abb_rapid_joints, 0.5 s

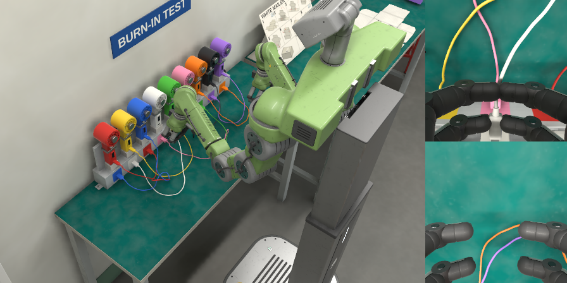R joints 23 -18 54 78 118 150 6, 424 -341 109, 0 0 -100, 0 100 0, 38, tips 19 -27 130, 18 27 130, -18 27 130, -18 -28 130. L joints -19 16 16 80 134 122 66, 579 47 94, 24 0 -97, 0 100 0, 0, tips 18 8 127, 18 -4 126, -18 -12 132, -18 12 132. Torso joints 760. Base. Camera -345 1065 1531, 40 -55 -73, -79 -61 3
T_ROB_R: MoveAbsJ [22.7,-18.0,54.0,77.8,118.0,150.2,5.5], vmax, fine, tool0;
T_ROB_R: g_MoveTo 37.9;
T_ROB_R: Set_thumb [18.7,-26.7,130.4];
T_ROB_R: Set_index [18.4,27.1,130.5];
T_ROB_R: Set_middle [-18.4,27.5,130.3];
T_ROB_R: Set_ring [-18.4,-27.6,130.3];
T_ROB_L: MoveAbsJ [-18.9,15.8,15.6,80.3,133.6,121.7,65.7], vmax, fine, tool0;
T_ROB_L: g_MoveTo 0.0;
T_ROB_L: Set_thumb [18.5,8.0,126.6];
T_ROB_L: Set_index [18.4,-3.7,126.4];
T_ROB_L: Set_middle [-18.4,-11.7,131.7];
T_ROB_L: Set_ring [-18.4,11.8,131.6];
Set_torso [760.1];
Set_base [0.0,0.0,0.0];

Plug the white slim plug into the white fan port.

T_ROB_R: Set_thumb [18.6,-27.4,130.1];
T_ROB_R: Set_index [18.4,26.9,130.4];
T_ROB_R: Set_middle [-18.4,27.8,130.5];
T_ROB_R: Set_ring [-18.4,-27.4,130.3];
T_ROB_L: MoveAbsJ [-17.4,22.8,13.0,73.1,136.4,118.3,66.6], vmax, fine, tool0;
T_ROB_L: Set_thumb [18.5,-5.2,115.9];
T_ROB_L: Set_index [18.4,15.7,108.5];
T_ROB_L: Set_middle [-18.4,18.9,105.9];
T_ROB_L: Set_ring [-18.4,-18.9,105.8];
Set_base [0.2,0.0,0.0];
